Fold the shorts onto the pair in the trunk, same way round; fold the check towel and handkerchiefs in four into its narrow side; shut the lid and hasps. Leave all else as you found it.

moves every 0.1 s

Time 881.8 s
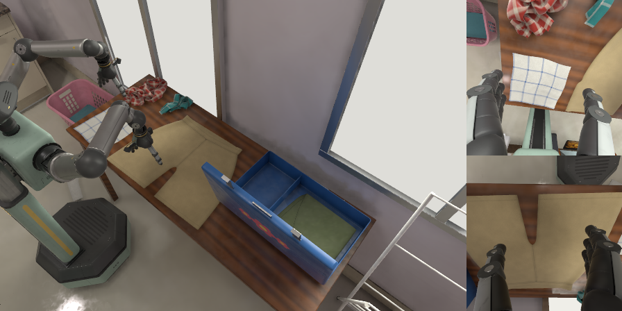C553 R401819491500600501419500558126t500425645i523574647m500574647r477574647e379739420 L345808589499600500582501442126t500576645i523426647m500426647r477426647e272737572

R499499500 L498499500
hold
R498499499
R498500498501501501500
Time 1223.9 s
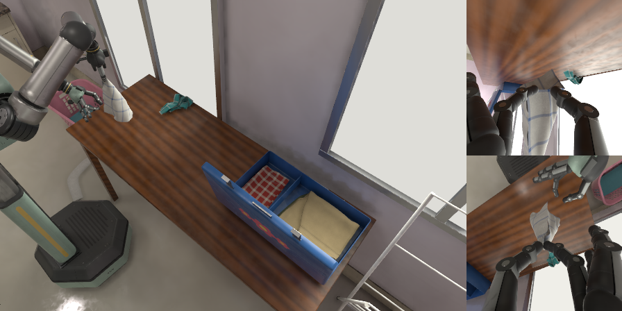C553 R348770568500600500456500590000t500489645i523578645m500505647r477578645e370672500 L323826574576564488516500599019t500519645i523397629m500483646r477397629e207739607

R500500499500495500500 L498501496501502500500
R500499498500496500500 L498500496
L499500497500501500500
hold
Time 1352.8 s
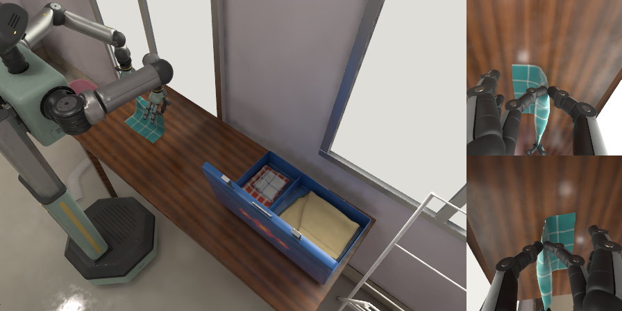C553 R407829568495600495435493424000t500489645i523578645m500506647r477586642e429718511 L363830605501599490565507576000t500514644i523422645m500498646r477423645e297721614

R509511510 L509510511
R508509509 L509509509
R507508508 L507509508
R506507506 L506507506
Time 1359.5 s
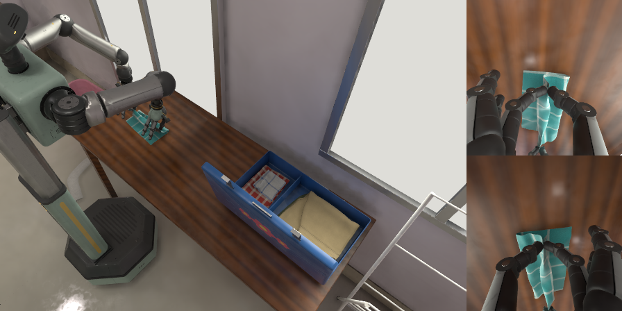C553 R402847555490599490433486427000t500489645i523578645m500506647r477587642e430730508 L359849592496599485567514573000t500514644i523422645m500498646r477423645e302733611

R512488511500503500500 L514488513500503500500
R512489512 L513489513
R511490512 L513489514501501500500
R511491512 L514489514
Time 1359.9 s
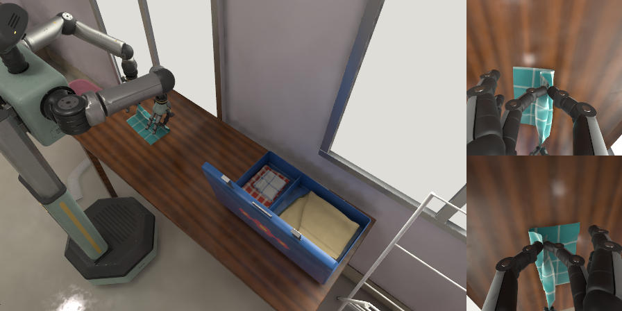C553 R409842561490599490431486429000t500489645i523578645m500506647r477587642e430727509 L366843599495599485569514571000t500514644i523422645m500498646r477423645e307730610

R512492512e493494509 L514490514
R512492511 L512491513
R510493510 L510492511
R508495508 L509493508
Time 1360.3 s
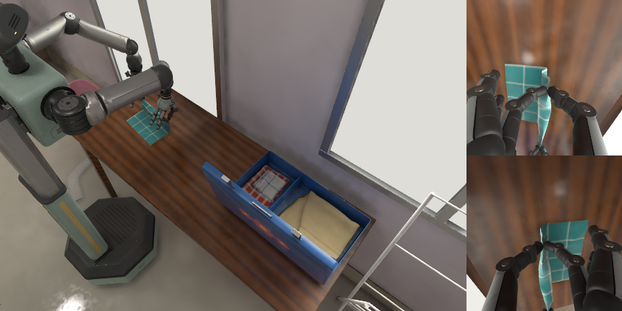C553 R413839566490599490431486429000t500489645i523578645m500506647r477587642e428725512 L371840604495599485569514571000t500514644i523422645m500498646r477423645e312728608

R506496506 L507495507
R505497504 L505496505
R503498503 L503497503
R501498501 L501498502
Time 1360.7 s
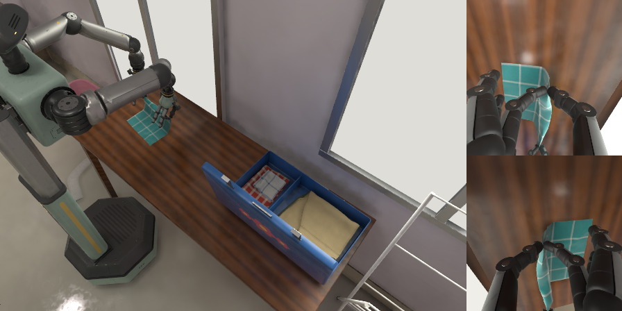C553 R416838569490599490431486429000t500489645i523578645m500506647r477587642e426725513 L374839607495599485569514571000t500514644i523422645m500498646r477423645e314727607

hold
hold
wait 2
R499499497 L499500497
R498499495 L498500495
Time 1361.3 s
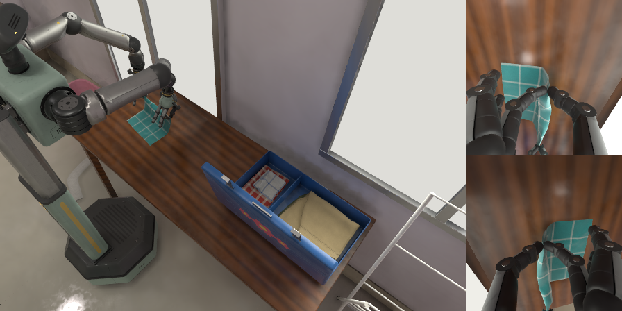C553 R416838568490599490431486429000t500489645i523578645m500506647r477587642e427725513 L374839607495599486569514571000t500514644i523422645m500498646r477423645e314728607

R496499493 L497500493
R495500491 L497500491
R495501489 L496501490
R493501487 L495503489499500500500
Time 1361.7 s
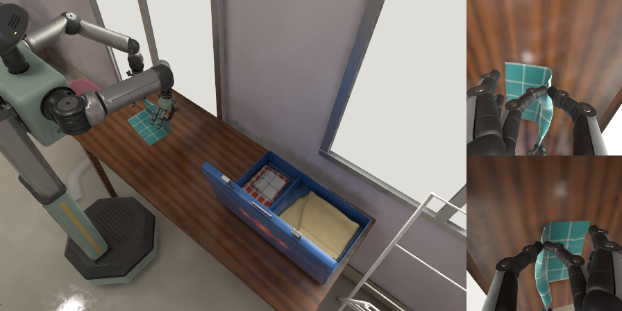C553 R414838566490599491431486429000t500489645i523578645m500506647r477587642e429724511 L373839604496599486569513571000t500514644i523422645m500498646r477423645e313728607

R491502486499500500500 L493504488
R491503485 L492505488
R491505486 L491507489
R490506487 L490508489
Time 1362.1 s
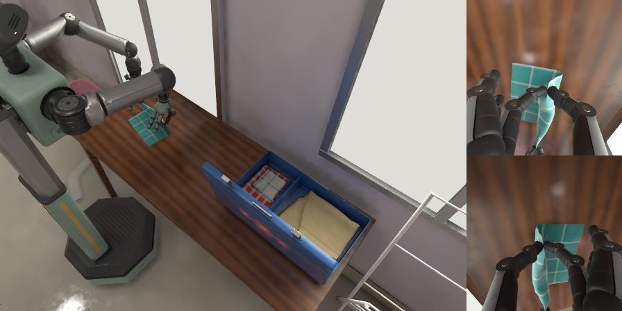C553 R410840559490599490431486429000t500489645i523578645m500506647r477587642e431725508 L370842599495599485569514571000t500514644i523422645m500498646r477423645e310730608

R490507488 L490509490
R489510489 L490510491
R489511490 L490510492
R489511491 L490510492
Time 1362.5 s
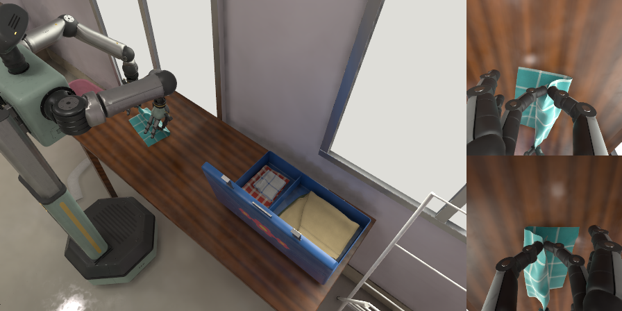C553 R406844555490599490431486429000t500489645i523578645m500506647r477587642e432728506 L365847595495599485569514571000t500514644i523422645m500498646r477423645e308732609

R489511490 L489510491
R488511489 L490509490
R489510489 L490509490
R490510490 L490509490e500505499
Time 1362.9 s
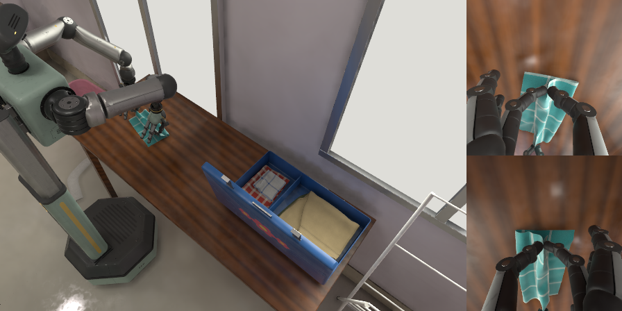C553 R401850551490599489431486429000t500489645i523578645m500506647r477587642e432732505 L361851591495599485569514571000t500514644i523422645m500498646r477423645e305735609

R490510490 L490509491
R489510490 L491508491
R490509490 L490508491
R491507491 L492506492
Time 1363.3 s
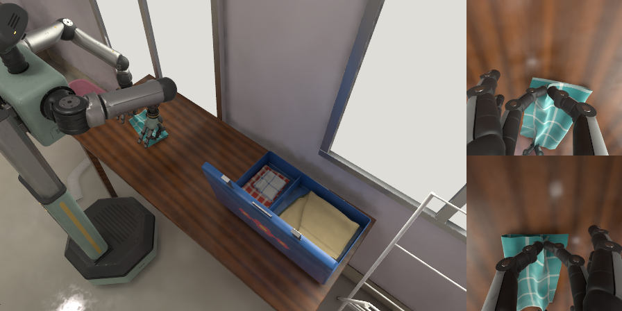C553 R397854547490599489431485429000t500489645i523578645m500506647r477587642e431735505 L358855588495599485569514571000t500514644i523422645m500498646r477423645e303737610

R493505493 L493505493
R494504494 L494504495
R495503495 L496503496
R497502497 L497502497
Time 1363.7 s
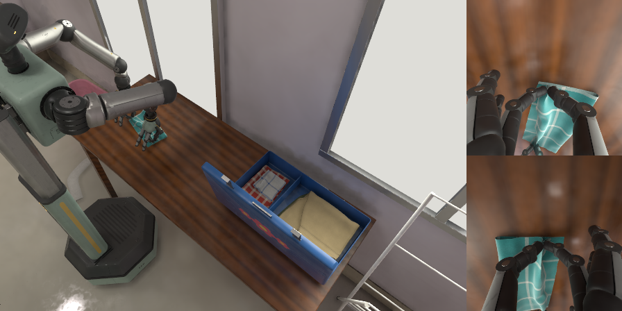C553 R394857544490599489431486429000t500489645i523578645m500506647r477587642e431737504 L355858586495599485569514571000t500514644i523422645m500498646r477423645e302739610

R498501498
hold
hold
hold
hold
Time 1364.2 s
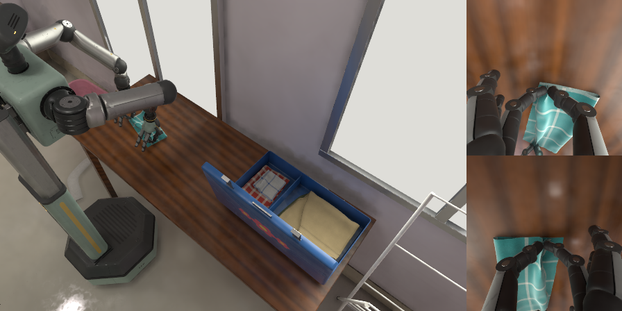C553 R394857544490599489431485429000t500489645i523578645m500506647r477587642e431737504 L354858585495599485569514571000t500514644i523422645m500498646r477423645e302739610

R500498500499500501500 L500498499499500501500
R500497500498500502500 L500497500498500502500
R501497500497500503500 L501497500497500503500
R501497500496499503500e496497506 L501497500496500504500
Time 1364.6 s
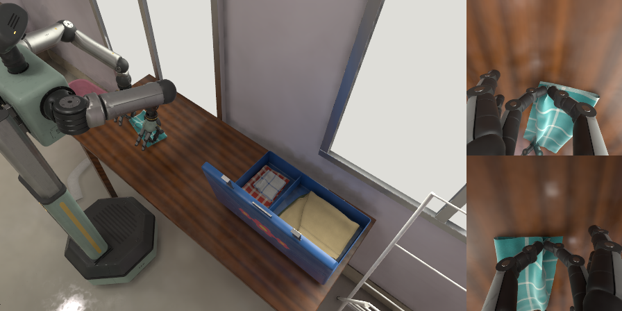C553 R394856544487598486432481430000t500489645i523578645m500506647r477587642e431737505 L355857585492598481568519570000t500514644i523422645m500498646r477423645e304739609

R501496500495499504500 L501496501495500505500
R501495501494500506500 L501495502494500506500
R501495500494500506500 L502495502494500506500
R501495500494500506500 L502494501494500506500
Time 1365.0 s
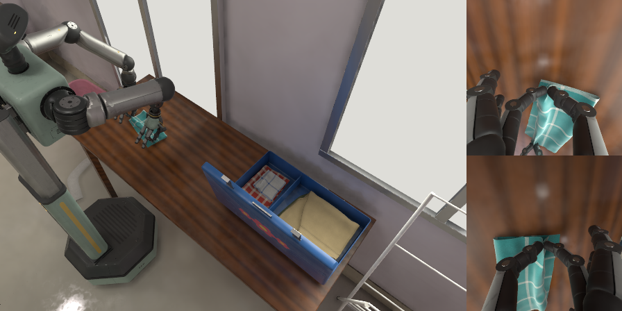C553 R395854545479595477434469431000t500489645i523578645m500506647r477587642e429737508 L355855586483595472566532568000t500514644i523422645m500498646r477423645e309739607

R501494500493500506500 L501494501494500507500
R501494501494500506500 L501495501494500507500
R501496501495500505500 L501496500495500505500
R501497500495500505500 L501496500496500504500
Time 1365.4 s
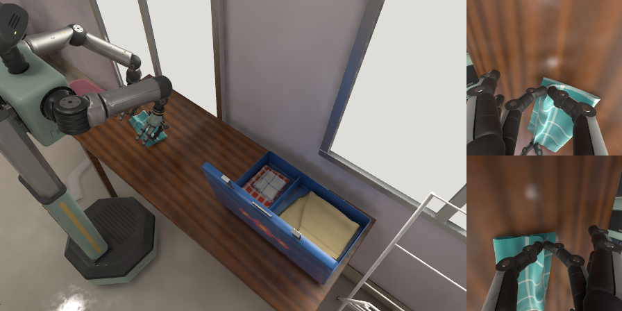C553 R395852545471591470437459434000t500489645i523578645m500506647r477587642e426737511 L356853587476591465563542565000t500514644i523422645m500497646r477423645e316740603

R500497499496500503500 L500497500497500503500
R499497500498500502500 L500497500498500503500
hold
hold
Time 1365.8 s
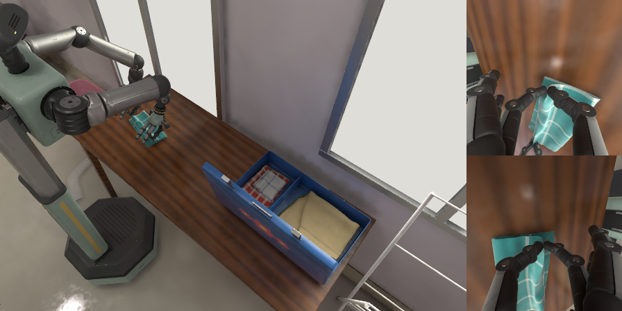C553 R395852545468589467439454436000t500489645i523578645m500506647r477587642e424738513 L357852587472588462561547564000t500514644i523422645m500497646r477423645e320740600

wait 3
R500499499
hold
L498500498
L498500498499500500500
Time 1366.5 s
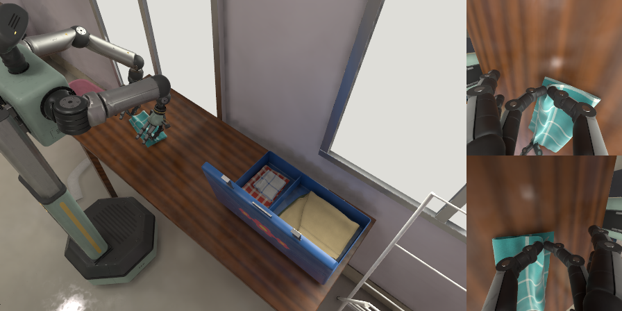C553 R395852545468589467439454436000t500489645i523578645m500506647r477587642e424738513 L356853587472588462561547564000t500514644i523422645m500497646r477423645e320740600

L499499499
hold
hold
R500501499 L499501500
R500503500 L500503500
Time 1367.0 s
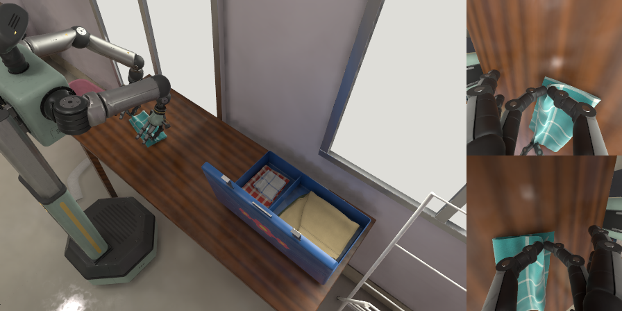C553 R395852545468589467439454436000t500489645i523578645m500506647r477587642e424738513 L356853587472588461561547564000t500514644i523422645m500497646r477423645e321741600

R501505501499501500500 L501505501501501499500
R502506502 L502506502
R503506502 L503506502
R504506502 L503505502
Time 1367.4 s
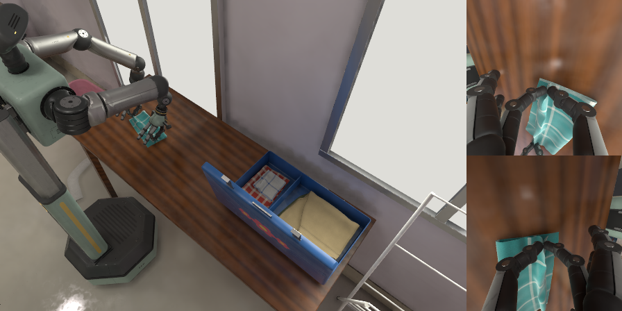C553 R396855547467588466438453437000t500489645i523578645m500506647r477587642e421740515 L358856588473588462562546563000t500514644i523422645m500497646r477423645e323743597

R503504502 L502503502
R502502502 L502502502
hold
hold
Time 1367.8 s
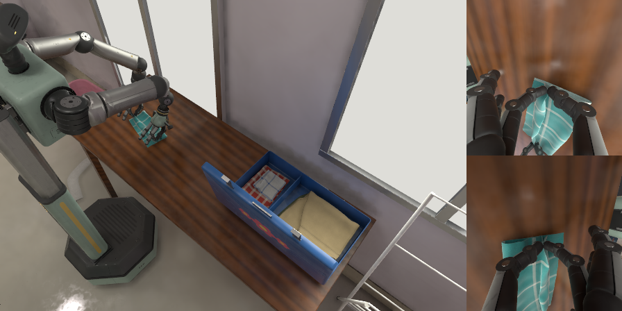C553 R398856548467588466438453437000t500489645i523578645m500506647r477587642e419742516 L359857589473588462562546563000t500514644i523422645m500497646r477423645e325744595

hold
R499500498 L498499499
R498500497 L498499498
R496499496 L498499498
R496499496 L497499498
